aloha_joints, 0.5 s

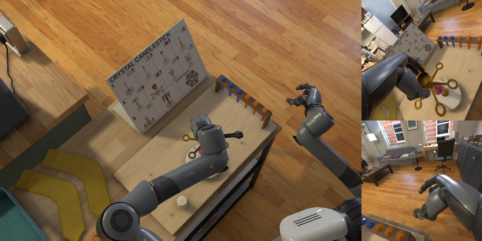R joints -8 43 3 129 4 -79 109, 537 -424 1017, 67 18 -72, 26 -97 1, 29, tips 17 15 124, 26 78 125, 6 43 74, -13 41 66. L joints 103 52 -92 121 66 -65 89, 538 -34 1063, -3 -2 -100, -98 19 2, 48, tips 17 -15 123, 26 -79 124, 6 -79 124, -13 -40 66. Torso joints 658. Camera 68 270 2229, 43 -20 -88, -48 -88 -4
[1.805, 0.915, -1.613, 2.107, 1.149, -1.136, 1.546, 0.50, 0.017, -0.015, 0.123, 0.026, -0.079, 0.124, 0.006, -0.079, 0.124, -0.013, -0.040, 0.066, -0.132, 0.748, 0.057, 2.258, 0.069, -1.371, 1.901, 0.30, 0.017, 0.015, 0.124, 0.026, 0.078, 0.125, 0.006, 0.043, 0.074, -0.013, 0.041, 0.066, 0.658]

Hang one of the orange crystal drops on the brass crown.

[1.893, 0.576, -1.588, 1.806, 1.480, -1.724, 2.414, 0.50, 0.017, -0.014, 0.123, 0.027, -0.079, 0.124, 0.006, -0.079, 0.124, -0.013, -0.040, 0.067, -0.130, 0.748, 0.057, 2.260, 0.071, -1.375, 1.901, 0.30, 0.016, 0.015, 0.124, 0.026, 0.078, 0.125, 0.006, 0.044, 0.074, -0.013, 0.041, 0.066, 0.657]
